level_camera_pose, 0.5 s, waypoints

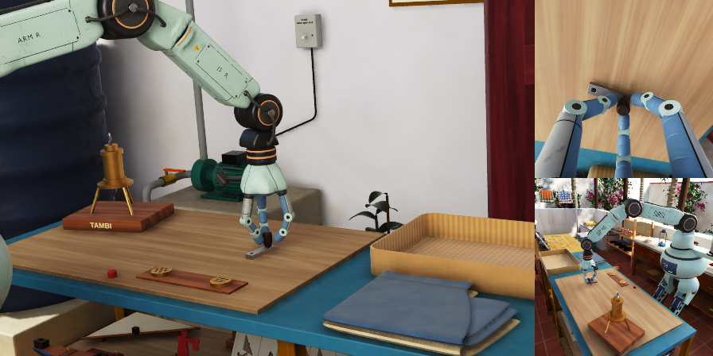R -39 516 1718, -1 100 -1, 77 1 64, 25, tips 0 -20 147, 17 10 147, -18 10 147. Base. Camera 1244, -2 23 97, 100 8 0
R490629679499600499577501564025t500500500i500500500m500500500 B500500500

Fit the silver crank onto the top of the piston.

R490630679500600499577501564000t500512496i485491494m515491494
